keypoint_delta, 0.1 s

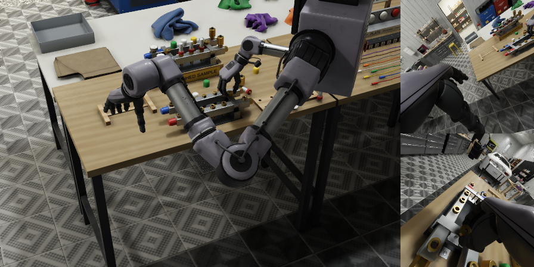R 120 1241 1887, 2 100 -1, -91 1 -41, 22, tips 15 27 124, 22 64 125, 5 64 125, -12 43 56, -28 40 51. L -198 877 1204, 0 100 0, 56 0 -83, 96, tips 15 12 123, 26 -105 124, 5 -106 125, -16 -106 122, -40 -102 103. Base. Camera 1335, 0 61 79, 100 1 0

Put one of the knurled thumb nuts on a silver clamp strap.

R500500501489501491513501507t502517495i499490497m500494497r500500500l500500500 L500500500t500500500 B500500500
